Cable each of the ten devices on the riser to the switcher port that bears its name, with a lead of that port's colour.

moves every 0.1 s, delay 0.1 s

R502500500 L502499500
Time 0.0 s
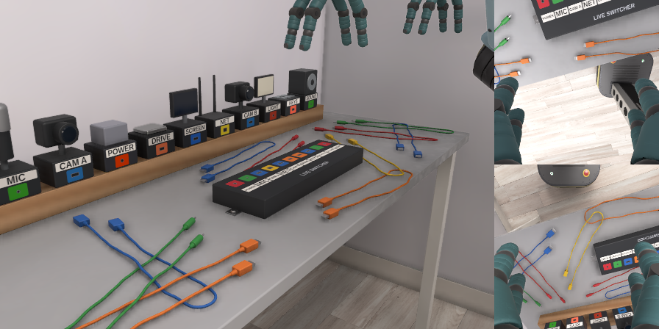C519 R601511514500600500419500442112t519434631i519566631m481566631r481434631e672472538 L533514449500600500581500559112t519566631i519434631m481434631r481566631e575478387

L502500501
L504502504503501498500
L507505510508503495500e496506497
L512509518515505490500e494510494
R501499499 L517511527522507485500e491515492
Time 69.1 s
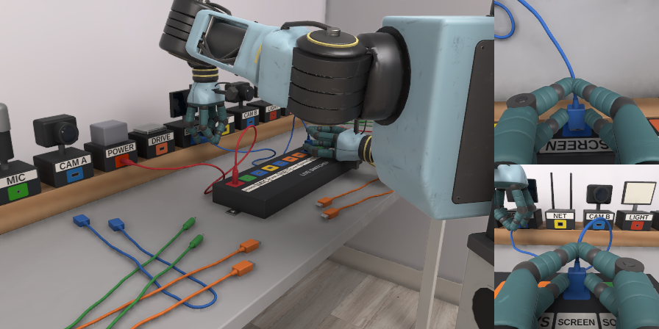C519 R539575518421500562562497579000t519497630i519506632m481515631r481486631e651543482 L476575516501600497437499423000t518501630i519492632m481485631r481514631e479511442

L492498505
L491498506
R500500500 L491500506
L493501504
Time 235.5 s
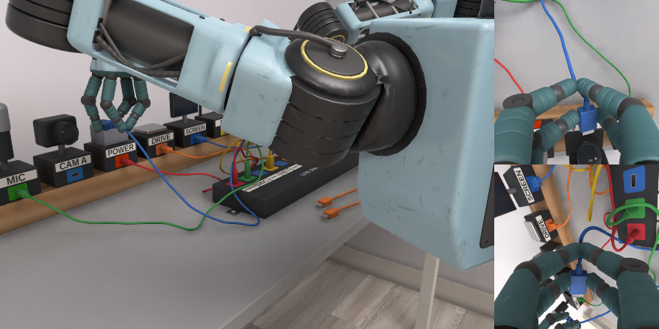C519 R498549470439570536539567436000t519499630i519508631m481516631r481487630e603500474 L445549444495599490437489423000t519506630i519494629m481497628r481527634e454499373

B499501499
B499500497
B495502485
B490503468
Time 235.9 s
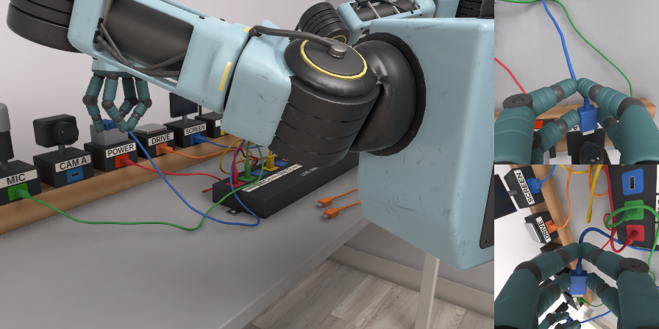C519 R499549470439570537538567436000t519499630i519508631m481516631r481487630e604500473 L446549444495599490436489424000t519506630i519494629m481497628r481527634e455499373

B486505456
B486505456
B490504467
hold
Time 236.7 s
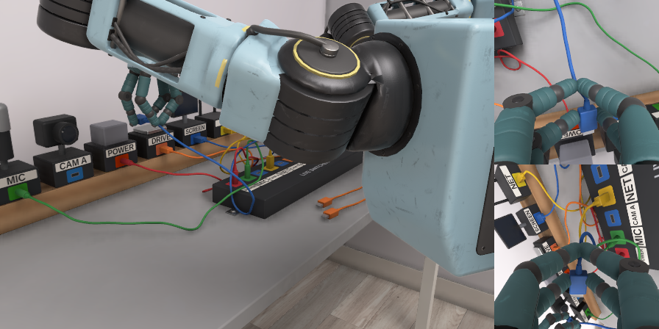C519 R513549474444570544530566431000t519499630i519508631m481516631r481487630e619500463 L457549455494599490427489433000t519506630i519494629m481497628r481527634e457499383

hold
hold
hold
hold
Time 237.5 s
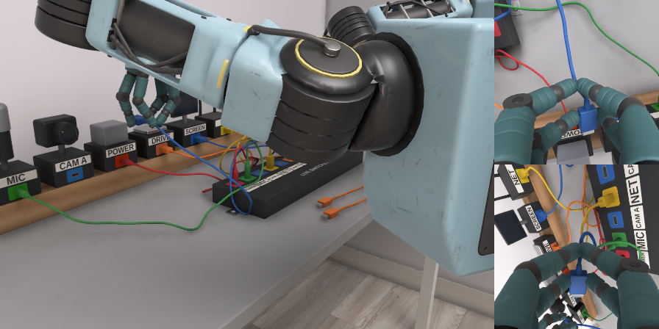C519 R511551475442567546536572441000t519499630i519508631m481516631r481487630e617500463 L455550454494599490427489433000t519506630i519494629m481497628r481527634e456500382

R491513507541471491500 L469516490497497502500
R493513506546470489500 L467518489496497503500
R495514504550471488500 L466520488496497504500
R497514502551473487500 L467523488495496505500
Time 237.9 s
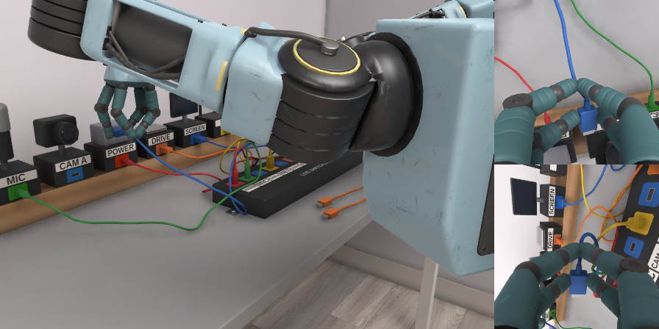C519 R508554478433550554555583492000t519499630i519508631m481516631r481487630e615500463 L445556450492599486429485431000t519506630i519494629m481497628r481527634e455503381

R500516500553476486500 L472529491495496505500e500508506
R501516499554479485500 L478533494495496505500
R501517498555482484500 L485534498496496504500
R501517498555485484500e472510495 L489532501497497503500
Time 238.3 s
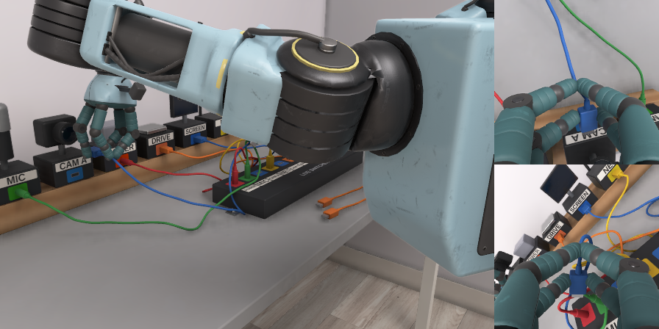C519 R508559478426531559562565544000t519499630i519508631m481516631r481487630e612501462 L437564448488597481433478429000t519506630i519494629m481497628r481527634e455505382

R500517498555489484500e477525500 L493529502498498503500
R500518498552492485500e486539505 L495524502498499502500
R501518498543495487500e493544507 L498518502
R502517499532498491500e498538506 L499514502
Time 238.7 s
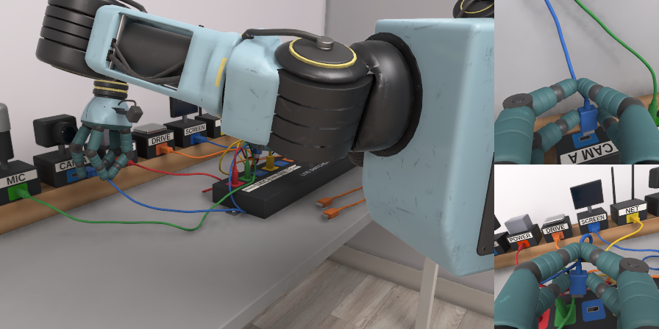C519 R507564478422509562562517576000t519499629i519508631m481516631r481487630e605506462 L434574449486597478435474428000t519506630i519494629m481497628r481527634e455509386

R502512499519499495500e498526503
Re498516501 L500504500
hold
hold
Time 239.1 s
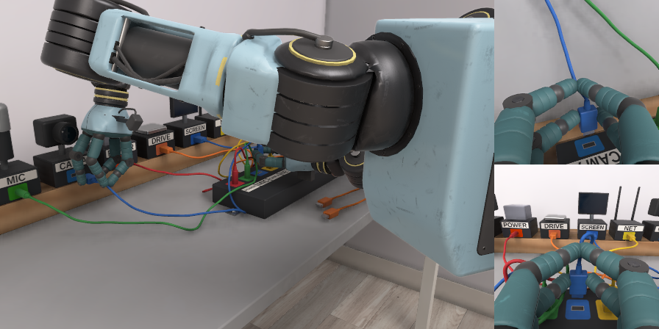C519 R507567478421500562562496579000t519499629i519508631m481516631r481487630e604516463 L433577449486596477435474429000t519506630i519494629m481497628r481528634e456510387

hold
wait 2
R502506500 L495499503
R502513500501499501500e503515502 L490500507499500499500
R502515500e504522503 L488500509
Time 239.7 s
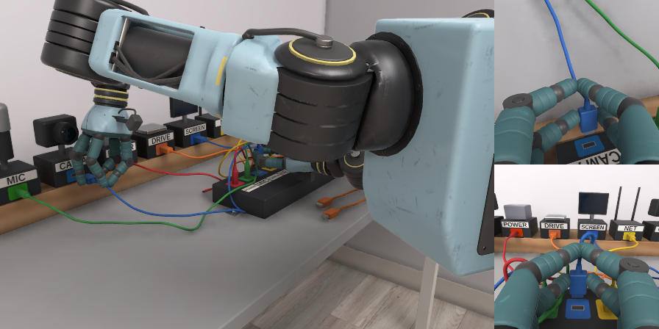C519 R507568478421500562562496579000t519499629i519508631m481516631r481487630e604517463 L433577449486596478435474429000t519506630i519494629m481497628r481527634e456510387

R502514501e505521502 L490500508
R502511500 L492499507500501501500
R502508499 L494499504
R501506499 L496499503
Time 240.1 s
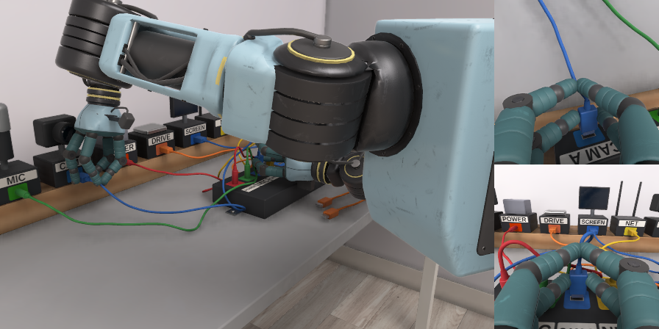C519 R508572478421499561561496579000t519499629i519508631m481516631r481487630e605523464 L429577452487596476435474429000t519506630i519494629m481497628r481528634e458512393

hold
L499500502501500501500
L499500501
R501502500
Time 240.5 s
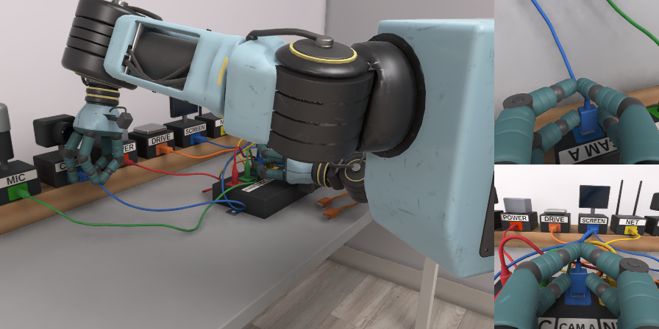C519 R508573478421498561561496579000t519499629i519508631m481516631r481487630e605524464 L429577453486596477435474429000t519506630i519494629m481497628r481528634e459513393

hold
hold
Rt499529477
hold
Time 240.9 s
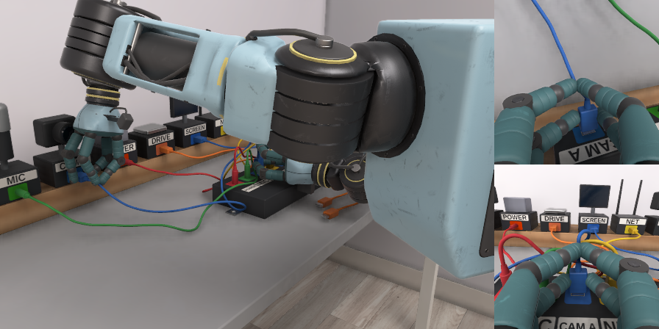C519 R508573478421498561561496579000t519500629i519508631m481516631r481487630e605524464 L429577453486596477435474429000t519506630i519494629m481497628r481528634e459513393

Rt500529477
L499499501
R501503500 L498499502
R501505500 L497499503
R501507500 L495499504501501501500
R502508500 L494499505
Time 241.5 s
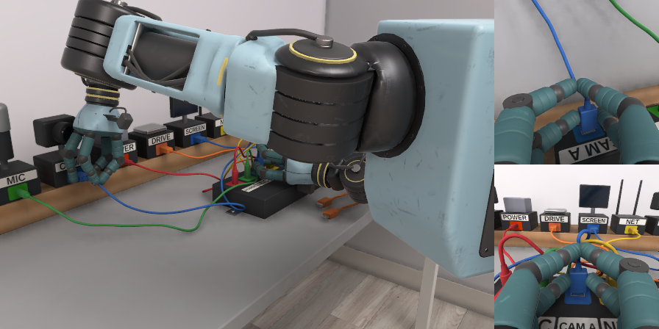C519 R508574478421498561561496579000t519500629i519508631m481516631r481487630e605524464 L428577453486596477435474429000t519506630i519494629m481497628r481528634e459513393

R502510500 L493499506
R501511500e505510501 L493499506
Re506513501 L495500504
R500510501 L496501503
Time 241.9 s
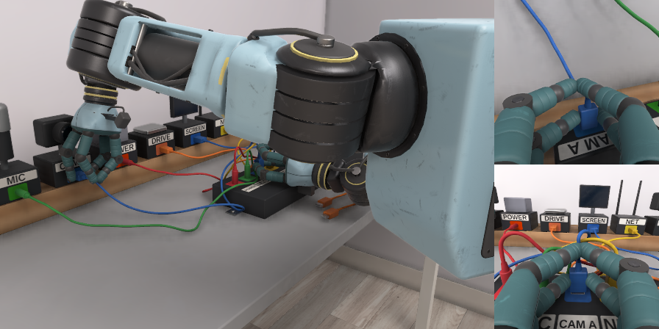C519 R508575478421498561561496579000t519500629i519508631m481516631r481487630e606527464 L427577454486596478435474429000t519506630i519494629m481498627r481528634e460513395

hold
R499506501 L496502502
hold
R499504501 L497501501
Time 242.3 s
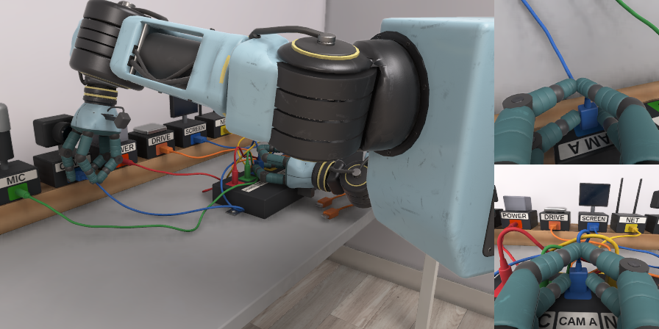C519 R508575478421497561561496579000t519500629i519508631m481516631r481487630e606528464 L427577454485596478435474429000t519506630i519493629m481498627r481528634e460514396

R500502501 L500500500
R500499501 L502500498
R500498501 L502499498
L502499498500500500500
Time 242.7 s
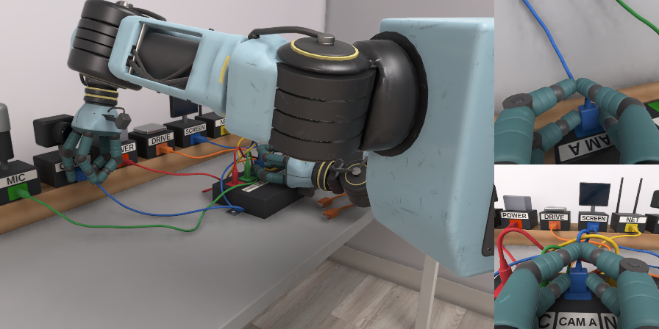C519 R508575478421498561561496579000t519500629i519508631m481516631r481487630e607527464 L427577454485596478435474429000t519506630i519493629m481498627r481528634e459513394

hold
R501499500
hold
hold
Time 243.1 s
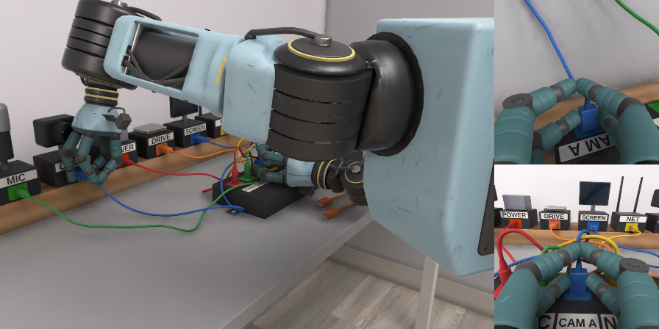C519 R508575478421499561561496579000t519500629i519508631m481516631r481487630e607527464 L427577454485596478435474429000t519506630i519493629m481498627r481528634e459513394

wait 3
L501499498
hold
hold
Ri500456459m500454463r500544463 Lt500511501i500489502m500484504r500487496
Rt500518486i500465473m500462475r500535475 Lt500521501i500480503m500474504r500492496
Rt500496498i500491493m500485493r500512494 Lt499523500i500481502m500472503r500492495
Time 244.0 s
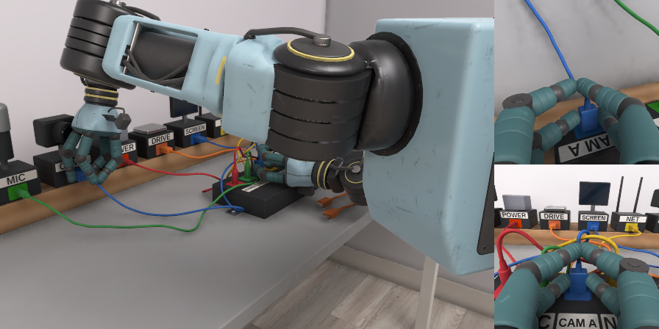C519 R508575478421499561561496579000t519500629i519508631m481516631r481487630e607527464 L427577454485596478435474429000t519507630i519492629m481496628r481527634e459512393

Rt500480502i500512500m500504500r500492501 Lt500511500i500490501m500485501
Rt500480503i500517501m500507500r500490501 Lt499500500i500498500m500498500r500493496
Ri500519502m500508500r500489501 Lt500496501m500504500
Ri500510501r500491500 Lt500497500r500492497
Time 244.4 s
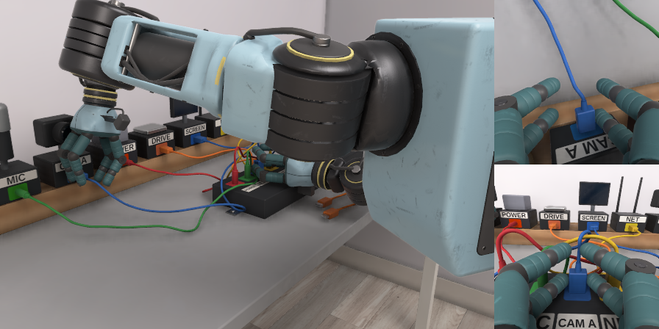C519 R508575478421499561561496579015t519484631i519515630m481519631r481482631e607527464 L427577453485596478435474429034t518526631i519476631m481473631r481526631e459513393

Rt500498500i500503500m500502500r500493500
R501500500i500499500 Lr500491498
hold
R501500499r500497501 L503497501
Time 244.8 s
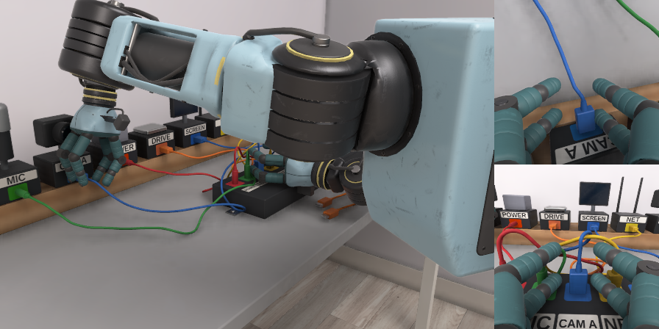C519 R508575478421499561561496579030t519477631i519524631m481523631r481475631e607527464 L427577453485596478435474429030t518523631i519477631m481476631r481525630e459513393

R504500497m500501501 L503494502r500490498
R508500494r500498501 L504490503
R513500491 L505483504r500489498
R518499487m500499500r500499500 L507477505
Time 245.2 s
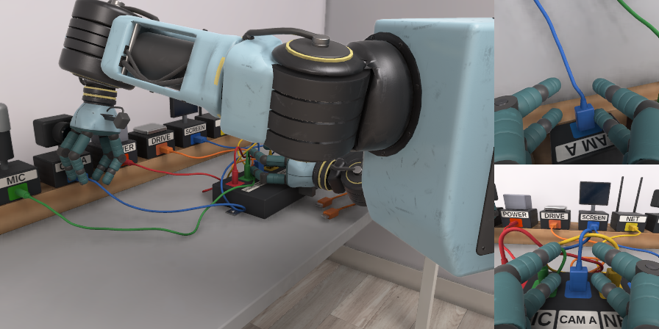C519 R509575477421499561561496579030t519477631i519523631m481524631r481474631e607527464 L427576453486596478435474429030t518523631i519477631m481477631r481526631e459512393

R522496484r500501500 L510467507r500488497
R524491483 L510461506r500498500
R518481486497500500500 L508458504r500505501e508484506
R511472492492500500500r500502500 L507457501r500507502e508482505
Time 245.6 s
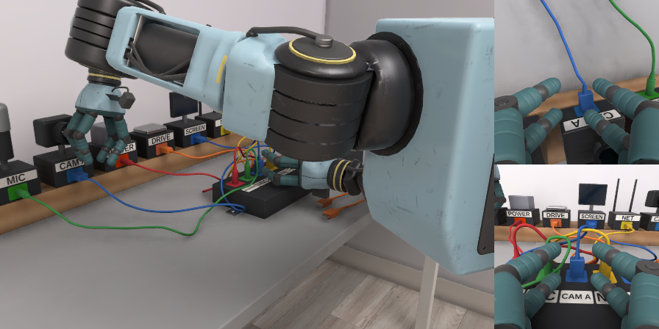C519 R515574473421499561561496579030t519477631i519523631m481523631r481475631e611526465 L429566456485596478435474429030t518523631i519477631m481477631r481516629e460509394

R505464497480501499500 L512453499501497501500e507479501
R504460500468503498500 L521450498502493501500
R506459501456507496500 L535453496503488501500
R509459500449510495500 L547459494504484502500r500501500
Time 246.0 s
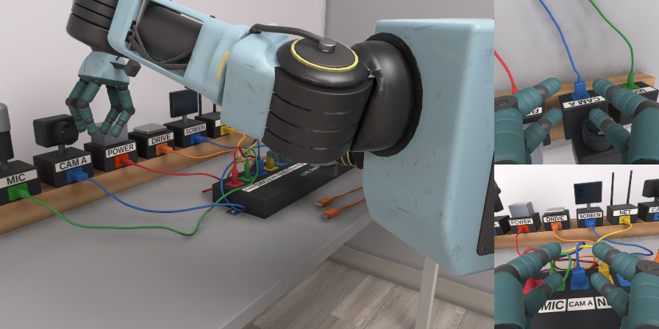C519 R517564472422514561563512577030t519477631i519523631m481523631r481476631e617518466 L433552456485597479438474426030t518523631i519477631m481477631r481522631e462503394

R511461500445514495500 L557469493505482502500
R513463500445519494500 L563478493505480502500e499484487
R514466501446524493500 L566484493506478501500e500486489
R516469501447527491500 L567487493506477501500e502487492
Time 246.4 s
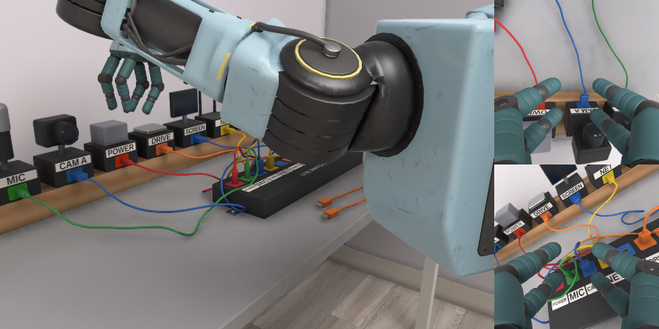C519 R520553473434552554575545548030t519477631i519523631m481523631r481477631e627504465 L450542454486597482454477414030t518523631i519477631m481477631r481523631e461497389

R518472501449531489500 L567489493506476501500e503488495
R520473501452534486500 L567489493506476500500e505488499
R522475502455537483500 L567489493505477500500
R524477502459539481500 L567489493505478500500
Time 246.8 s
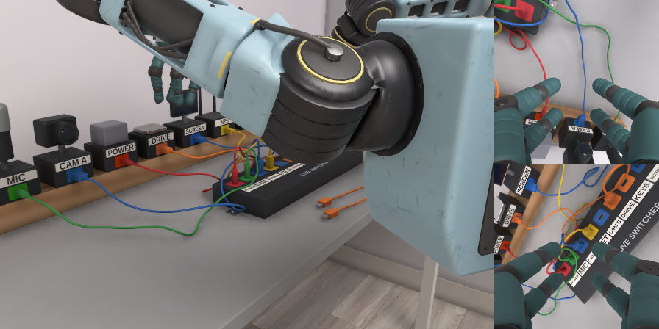C519 R526545474457583536588548494030t519477631i519523631m481523631r481477631e627496462 L471539453489598485477483404030t518523631i519477631m481477631r481523631e461493386

R527478503463540478500 L568489493504480500500
R530478504468539477500 L567490493504482499500e515486509
R532479505476532479500 L563490494503487499500
R531481505483524483500 L555491494502491499500
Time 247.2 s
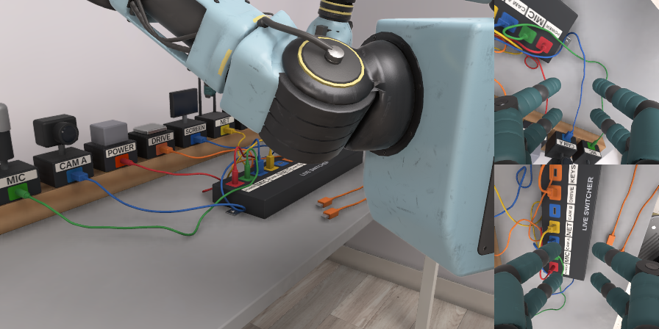C519 R536537475490599508579513440030t519477631i519523631m481523631r481477631e617492460 L493535451491599488499488401030t518523631i519477631m481477631r481523631e466487388

R524487504491515489500 L539494496
L523497497
hold
hold
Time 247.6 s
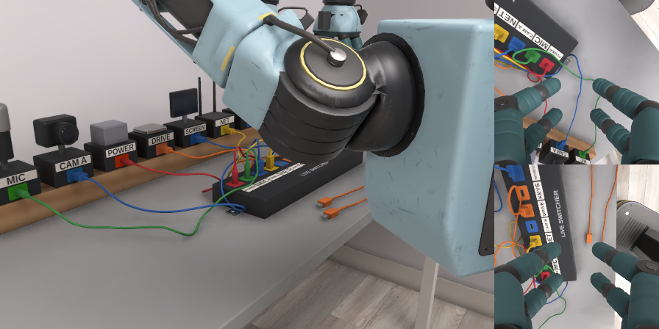C519 R542534476499600500572501430030t519477631i519523631m481523631r481477631e616492459 L503534450492599489503489401030t518523631i519477631m481477631r481523631e469485390

R501500499
hold
hold
B501496502
B502490505
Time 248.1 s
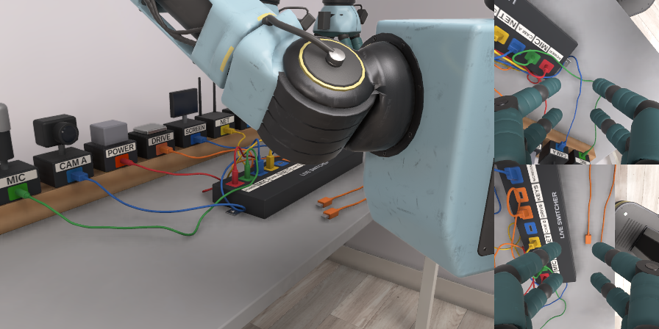C519 R542534476500600500571500430030t519477631i519523631m481523631r481477631e616492459 L503534450492599489503489401030t518523631i519477631m481477631r481523631e469485390

B503482510
B505474514
B507466518
B508460521
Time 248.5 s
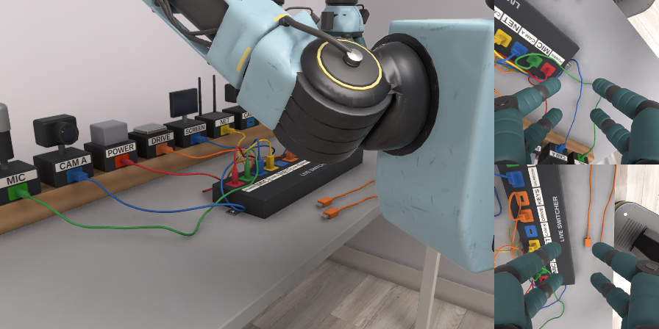C519 R544534478500600501573500432030t519477631i519523631m481523631r481477631e619492463 L506534451493599489506489401030t518523631i519477631m481477631r481523631e474485391

B509454524
B510448528
B512443531
L502499500 B513439533
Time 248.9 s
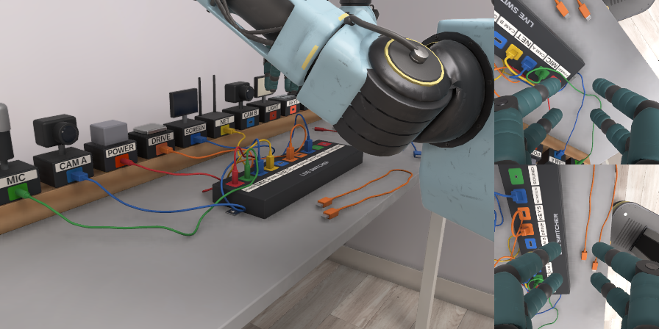C519 R553534486500600500578500437030t519477631i519523631m481523631r481477631e628492476 L516534457494599488513489401030t518523631i519477631m481477631r481523631e488485394

B514435535
B515431537
B515429538
B516428538
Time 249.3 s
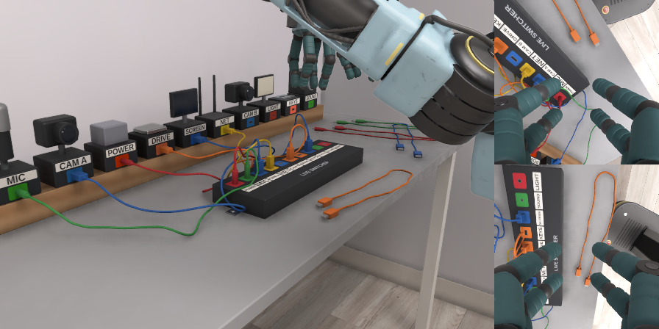C519 R564534500500600500584500446030t519477631i519523631m481523631r481477631e642492502 L532534467495599487524489404030t518523631i519477631m481477631r481523631e514486402

B516427539
B516426539
B515427539
B515429538
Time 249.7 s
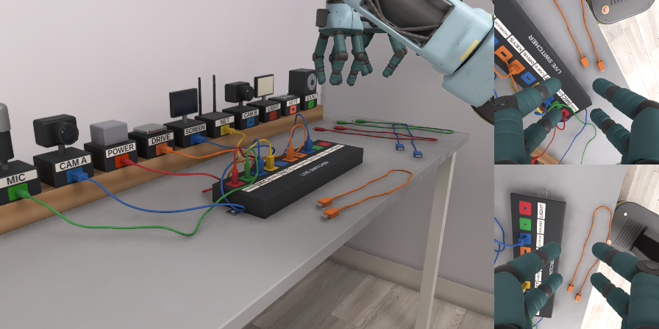C519 R574534514500600500589500455030t519477631i519523631m481523631r481477631e649492520 L544534477496599487533489406030t518523631i519477631m481477631r481523631e530486410

B515432537
B514435535
B513439533
B512444530
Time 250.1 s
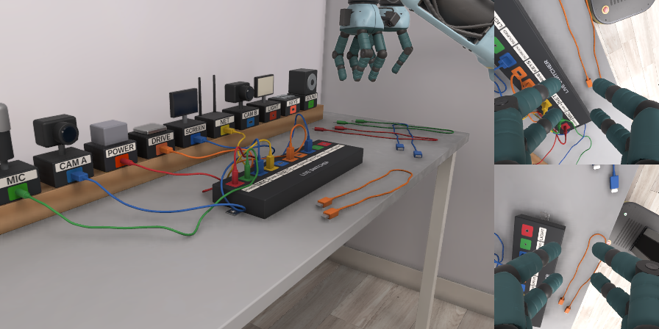C519 R582534529500600500594500465030t519477631i519523631m481523631r481477631e656492543 L557534489497599486543489411030t518523631i519477631m481477631r481523631e550485421

B511449527
B509455524
B507461521
B506468517
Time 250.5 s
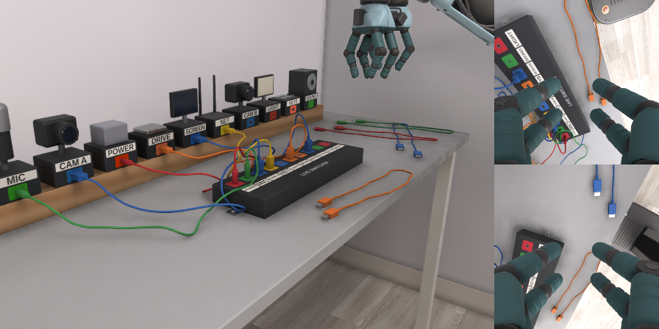C519 R587534541500600500596500473030t519477631i519523631m481523631r481477631e660492561 L565534499499599486550489414030t518523631i519477631m481477631r481523631e563485430

B505475514
B504483510
B502490505
hold
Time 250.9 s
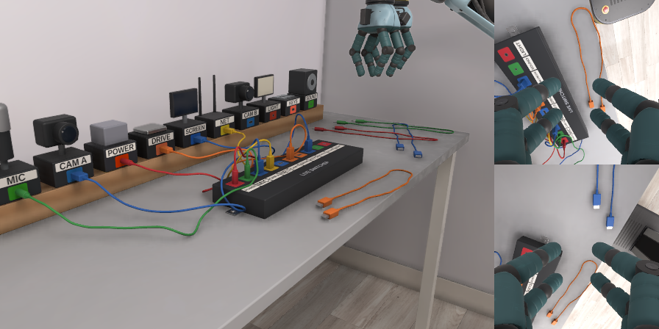C519 R589534547500600500597500477030t519477631i519523631m481523631r481477631e661492571 L569534505499599486554489417030t518523631i519477631m481477631r481523631e571485436

hold
hold
hold
hold
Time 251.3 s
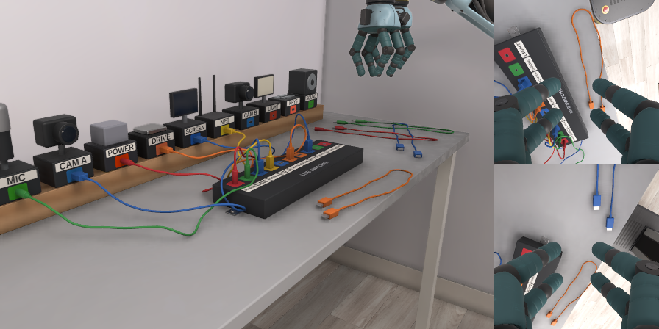C519 R589534547500600500597500477030t519477631i519523631m481523631r481477631e661492571 L569534505499599486554489417030t518523631i519477631m481477631r481523631e571485436

hold
hold
hold
R505507503t500499500i500501500m500501500r500499500 L516507506500499500500t500501500i500499500m500499500r500501500
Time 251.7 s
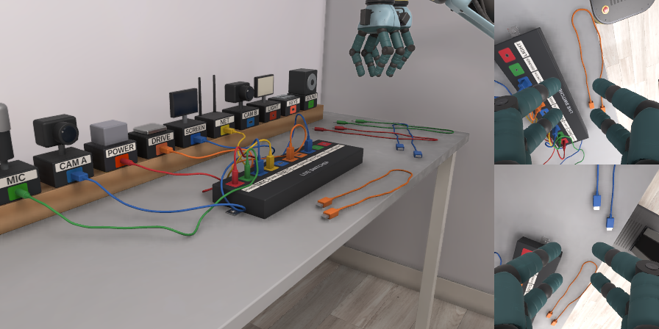C519 R589534547500600500597500477030t519477631i519523631m481523631r481477631e661492571 L569534505499599486554489417030t518523631i519477631m481477631r481523631e571485436

R509517507 L532516514501497500500
R516529513 L552525523502491501500
R520538518 L564531529503485502500e509494530
R523543520500499500500 L571535531504477503500e513492536
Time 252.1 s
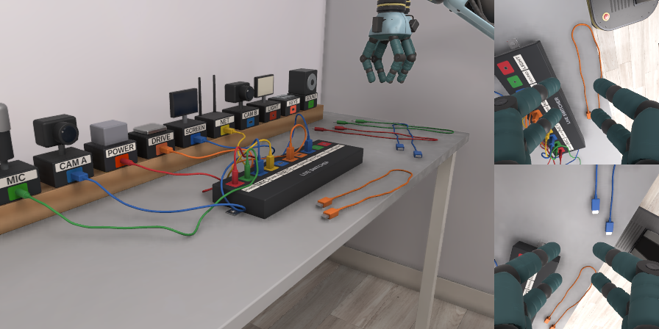C519 R592541550500600500597501477031t519476631i519524631m481524631r481476631e665495575 L581540511499599488560491421032t518524631i519476631m481476631r481524631e572485442

R524547521 L574537531505472502500e517491540
R524548520 L575538531506468502500e520492543
R523549520 L574539531507467501500e525493546
R522549518500499500500 L572543530507467501500
